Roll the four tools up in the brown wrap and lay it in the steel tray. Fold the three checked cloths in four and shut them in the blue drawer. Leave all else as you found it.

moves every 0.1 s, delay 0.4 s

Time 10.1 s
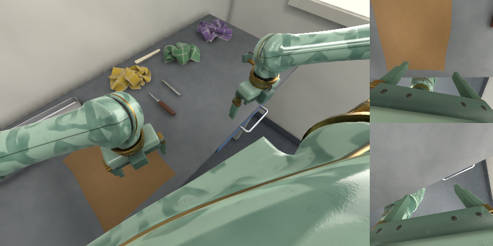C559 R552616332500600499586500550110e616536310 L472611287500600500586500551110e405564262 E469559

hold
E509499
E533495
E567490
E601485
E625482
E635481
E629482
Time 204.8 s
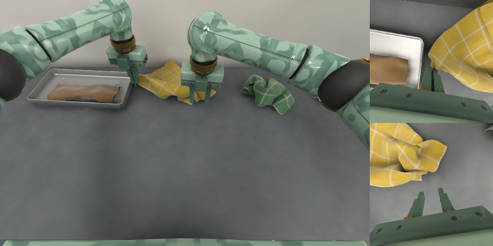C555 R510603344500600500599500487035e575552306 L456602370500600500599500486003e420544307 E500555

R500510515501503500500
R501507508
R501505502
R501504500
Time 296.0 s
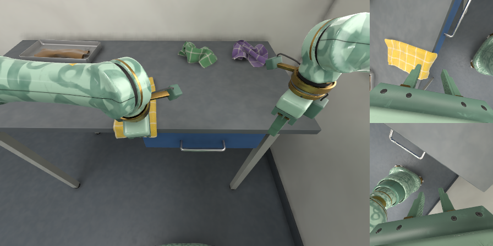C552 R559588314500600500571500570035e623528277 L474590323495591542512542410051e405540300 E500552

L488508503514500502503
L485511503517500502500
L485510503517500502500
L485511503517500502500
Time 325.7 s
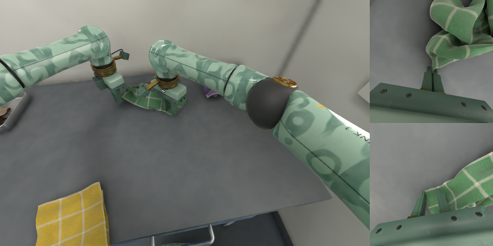C552 R487615354500600500421500561026e541554304 L440610364500600500571500430002e406548300 E500552

R501503499499500500495
hold
hold
hold
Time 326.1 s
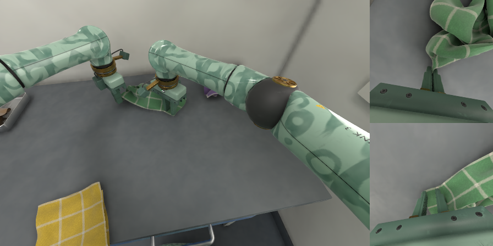C552 R487615354500600501421500561021e541554304 L440610364500600500571500430002e406548300 E500552

R502503499500500499496
hold
hold
hold
R501503499499500499494
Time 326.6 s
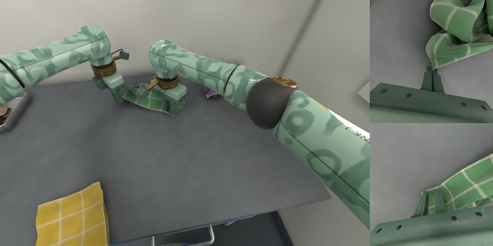C552 R487615354499600500421499561016e541554304 L440610364500600500571500430002e406548300 E500552

R501503499499500499494
R501502499500500500495
hold
R502502499
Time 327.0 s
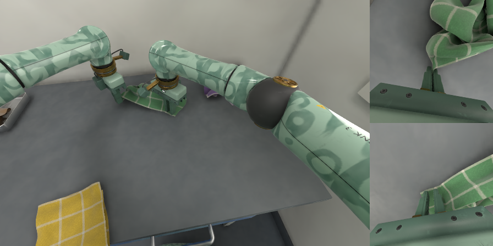C552 R487615354500600501421499561003e541554304 L440610364500600500571500430002e406548300 E500552

R502502499499500499500
hold
hold
hold
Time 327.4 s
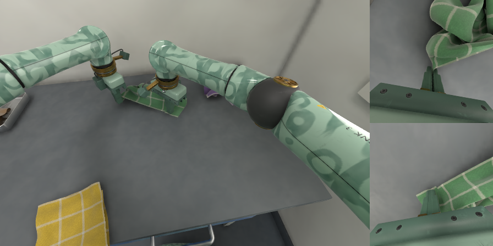C552 R487615353499600501421499561000e541554304 L440610364500600500571500430002e405548300 E500552

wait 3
R501498499
R502493499
R506493497500497500500
R510496495500493500500
R512499493500490500500 L501499499
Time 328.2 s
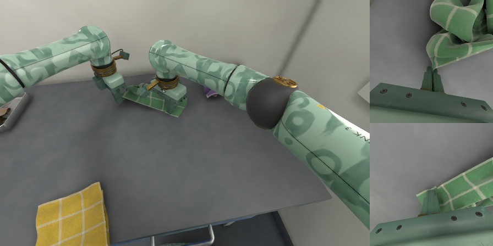C552 R487615353500600500421500561000e541554304 L440610364500600500571500430002e406548300 E500552

R511500494500491500500
R507502496500494500500
R503504498
R501505499
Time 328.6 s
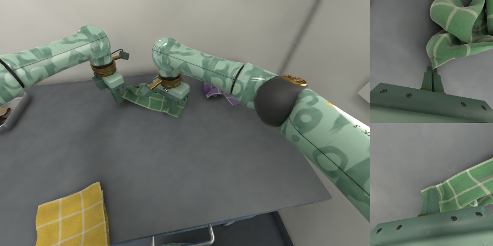C552 R490613352500600500417500556000e545554305 L440610364500600500571500430002e405548300 E500552

R501505499
R504503498
R507501496
R510501495
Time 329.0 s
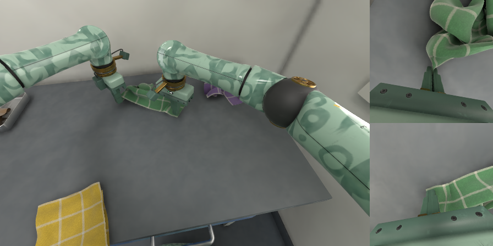C552 R493614351500600500413500550000e550555306 L440610364500600500571500430002e405548300 E500552

R510501495
R511501496
R510501496
R511501496
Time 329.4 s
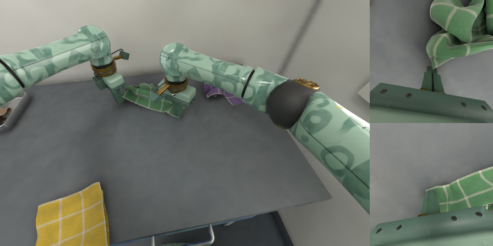C552 R494615350500600500413499550000e552556306 L440610364500600500571500430002e406548300 E500552

R510500496500500499520
R506494497
R502489499499500500533
R498489501
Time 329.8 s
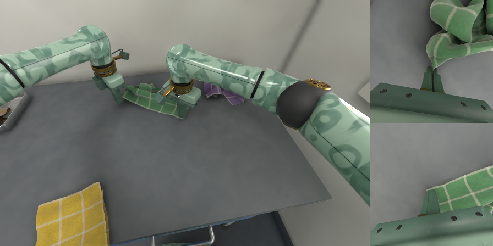C552 R498615348500600500413499550000e557557306 L440610364500600500571500430002e406548300 E500552

R496493502
R496497501
R498498500
hold
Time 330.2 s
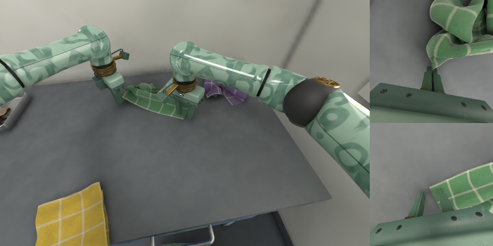C552 R500613348500600500413500550033e561556306 L440610364500600500571500430002e405548300 E500552

hold
R497501499501497500500
R494502499501494500500
R492502499500492500500
R493501500500492500500
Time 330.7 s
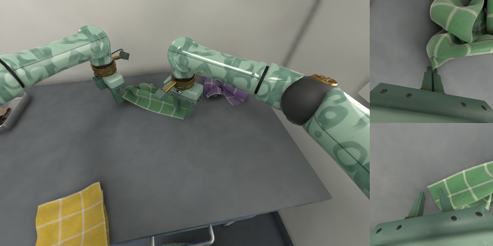C552 R499611348500600500413500550033e559555307 L440610364500600500571500430002e405548300 E500552

R493501500500493500500
R493502499500493500500
R496503499
R498504499
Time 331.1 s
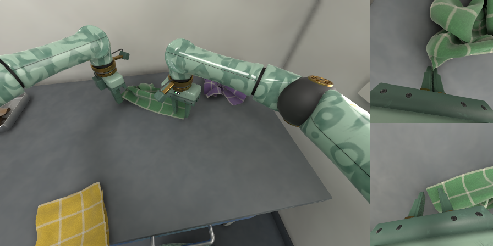C552 R497612348500600500410500543033e557555306 L440610364500600500571500430002e405548300 E500552

R500504500
R500504500
R500504500
R500504499
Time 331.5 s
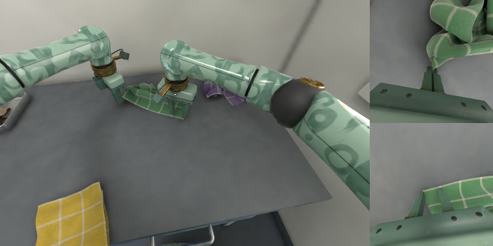C552 R495613348500600500406500535033e554556306 L440610364500600500571500430002e406548300 E500552

hold
R501502499
hold
hold
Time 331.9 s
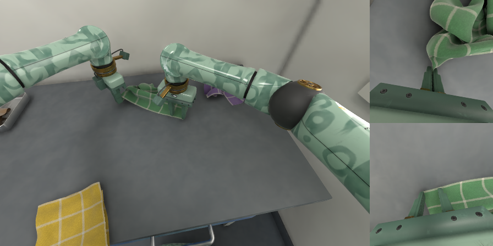C552 R494615348500600500406500535033e553557306 L440610364500600500571500430002e405548300 E500552

R500502499500500500493
hold
hold
hold
R501502499500500500495
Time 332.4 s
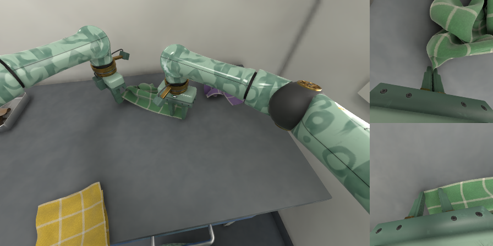C552 R494615348500600500406500535033e554557306 L440610364500600500571500430002e406548300 E500552

hold
hold
hold
R500502499499500500495
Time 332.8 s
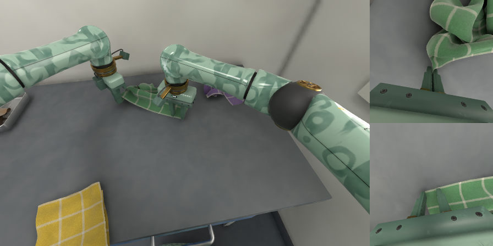C552 R494615348500600500406500535022e553557306 L440610364500600500571500430002e405548300 E500552

hold
hold
hold
R500502499500500500494
hold
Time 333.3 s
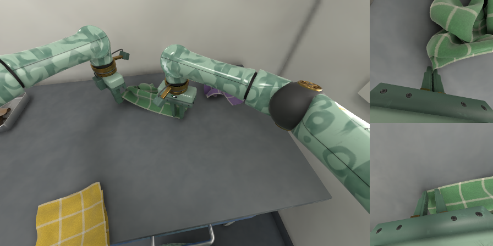C552 R495615348500600500406500535017e554557306 L440610364500600500571500430002e405548300 E500552

hold
hold
R501502500500500500494
R501502500500500500494
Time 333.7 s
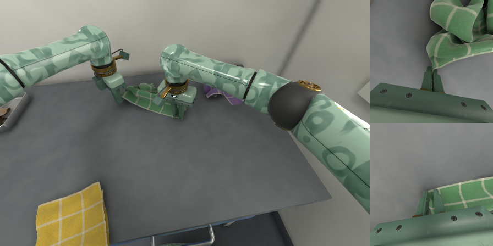C552 R494615348500600500406500535012e553557306 L440610364500600500571500430002e405548300 E500552

R501502499500500500495
R500502499500500500495
hold
hold
hold
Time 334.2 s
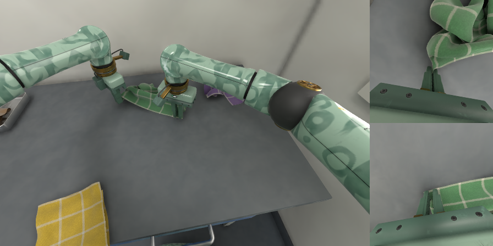C552 R494615348500600500406500535009e554557306 L440610364500600500571500430002e406548300 E500552

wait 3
R500498500500500500510 L503500499500498500500
R500495500500500500527 L506500498500495500500
R499492500 L508500497500494500500e501495501
R497491500500500500508 L508500496500494500500
R496494500 L508500496500494500500
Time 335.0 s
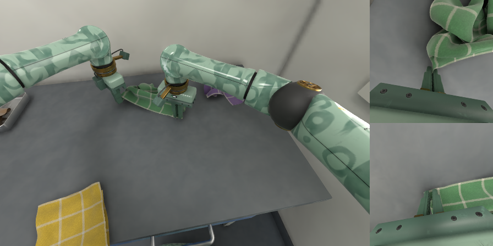C552 R494615348500600500406500535007e554557306 L440610364500600500571500430002e405548300 E500552

R497497501500500500507 L508500496500494500500
R498499501 L508500497500494500500
R498499500 L507500497500494500500
L505500498
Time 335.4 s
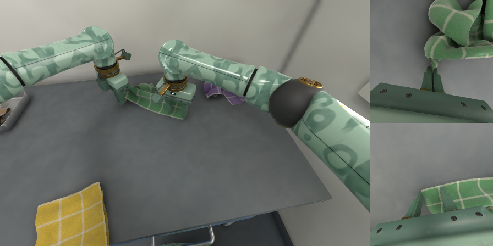C552 R494612348500600500406500535042e553556306 L443610362500600500577500436002e406547301 E500552

hold
L500499499
hold
hold
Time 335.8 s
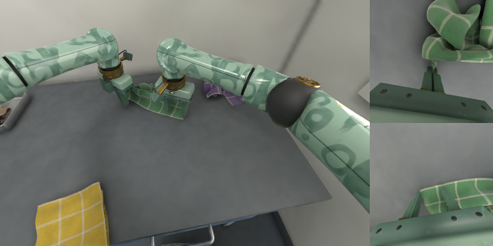C552 R493612349500600500406500535049e552555306 L446610361500600500582500443002e407547301 E500552

hold
hold
R500502500
R500504500
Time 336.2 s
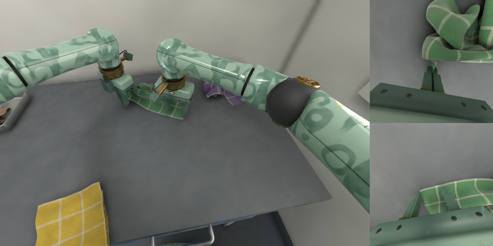C552 R493612349500600500406500535049e552555306 L446610361500600500582500443002e407547301 E500552

R500505500
R501505500
R501505500
R501505500
R500503500
hold
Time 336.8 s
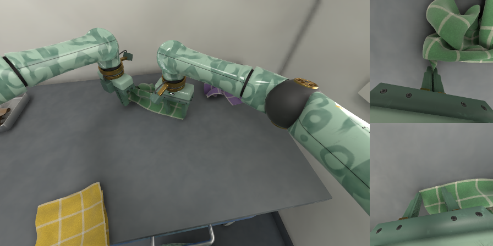C552 R493614349500600500406500535049e551556306 L446610361500600500582500443002e407547301 E500552

hold
R500502500500500500493
hold
hold
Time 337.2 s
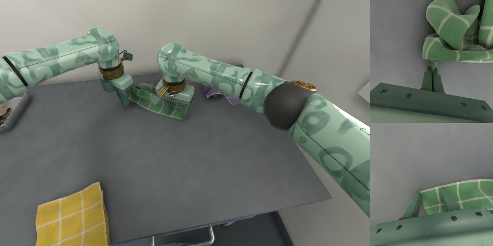C552 R493615349500600500406500534049e551557306 L446610361500600500582500443002e407547301 E500552

hold
R500502499500501500495
hold
hold
